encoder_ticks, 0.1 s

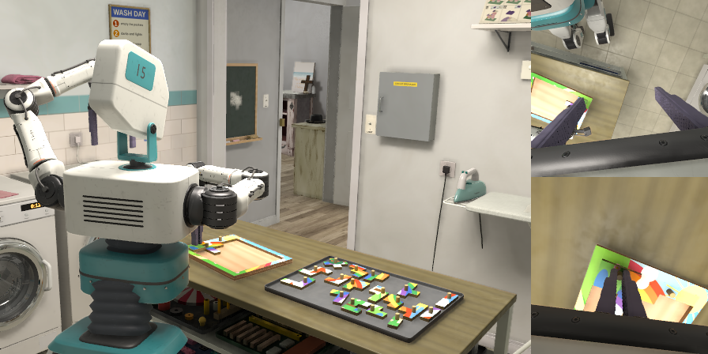R joints 89 5 -90 68 -91 89 -6, 515 8 39, 0 0 -100, 94 -35 0, 10. L joints 157 39 -116 87 139 -112 46, 356 236 406, 0 0 -100, 0 100 0, 128. Torso joints 324. Base. Camera -1274 -708 697, 95 25 -21, 26 -97 2
3059,2107,1021,2824,1012,3064,1974,10,3831,2492,727,3039,3627,770,2572,128,324,0,0,2048

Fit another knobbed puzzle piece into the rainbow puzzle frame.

3052,2106,1017,2823,1007,3057,1974,0,3831,2491,727,3039,3627,769,2572,128,324,0,0,2048
